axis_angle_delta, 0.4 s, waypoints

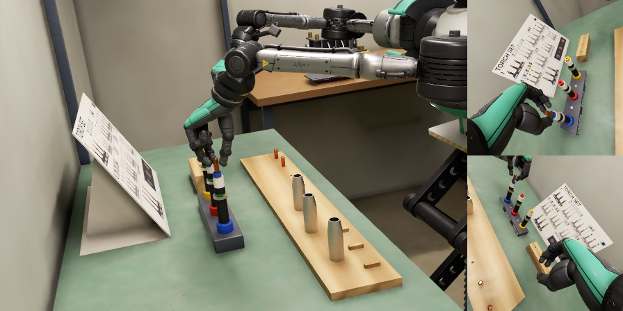R 530 -288 183, 0 0 -100, 86 50 0, 17, tips 15 31 124, 24 63 126, 6 63 125, -10 40 66, -21 39 59. L 646 92 169, 0 2 -100, -70 72 1, 14, tips 15 -33 124, 25 -63 125, 6 -62 126, -10 -40 62, -22 -39 55. Base. Camera 774 1107 519, -15 -93 -32, -97 20 -12

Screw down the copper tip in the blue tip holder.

right position: 0.0 0.0 0.0; gripper: 1.7; thumb: 0.0 0.0 0.0; index: 0.0 0.1 0.0; middle: 0.0 0.0 0.0; ring: 0.0 0.0 -0.1; little: 0.1 0.0 0.0
left position: -0.1 -0.2 0.0; rotation: -0.01 -0.01 1.00 46.6; gripper: 1.3; thumb: 0.0 0.0 0.0; index: -0.1 0.2 0.0; middle: 0.0 0.1 -0.1; ring: 0.0 0.0 0.3; little: 0.1 0.0 0.3
base: 0.0 0.0 0.0
